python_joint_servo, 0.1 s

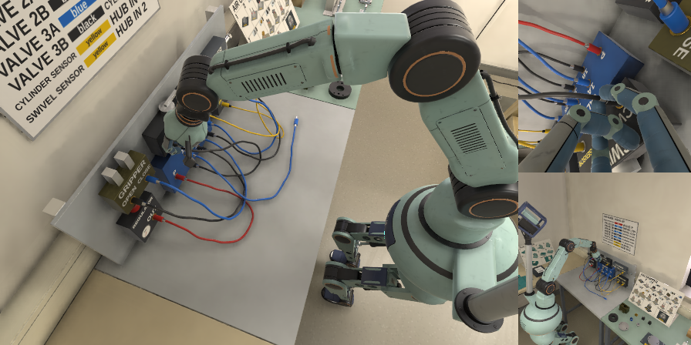R joints -11 27 77 -10 43 16, 640 101 203, 41 -1 -91, 91 0 41, 16, tips 0 28 101, 10 -4 145, -9 -4 145. Torso joints 216. Base. Camera 312 435 787, 17 -49 -86, -94 -34 1
arm.servo_j([-0.190, 0.468, 1.346, -0.169, 0.750, 0.282])
arm.gripper.move(0.016)
arm.move_thumb(0.000, 0.028, 0.101)
arm.move_index(0.010, -0.004, 0.145)
arm.move_middle(-0.009, -0.004, 0.145)
torso.move(0.216)
base.move(0.000, 0.000, 0.000)

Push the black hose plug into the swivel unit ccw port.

arm.servo_j([-0.191, 0.458, 1.368, -0.176, 0.726, 0.288])
arm.move_index(0.001, 0.010, 0.145)
arm.move_middle(0.000, 0.010, 0.145)
